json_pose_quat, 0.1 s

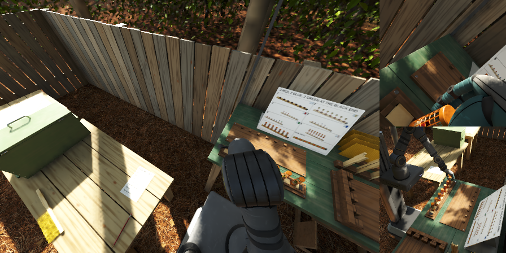R 449 170 76, 4 0 -100, 100 0 4, 17, tips 13 22 104, 20 52 105, 6 52 104. Base. Camera 3 198 725, 55 33 -77, 52 -86 0
{"arm": {"position": [0.449, 0.170, 0.076], "rotation": [0.013, 0.708, 0.706, 0.015], "gripper": 0.017, "thumb": [0.013, 0.022, 0.104], "index": [0.020, 0.052, 0.105], "middle": [0.006, 0.052, 0.104]}, "base": [0.000, 0.000, 0.000]}

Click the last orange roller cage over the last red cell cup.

{"arm": {"position": [0.448, 0.169, 0.069], "rotation": [0.012, 0.709, 0.705, 0.013], "gripper": 0.002, "thumb": [0.014, 0.036, 0.100], "index": [0.019, 0.046, 0.103], "middle": [0.004, 0.046, 0.102]}}
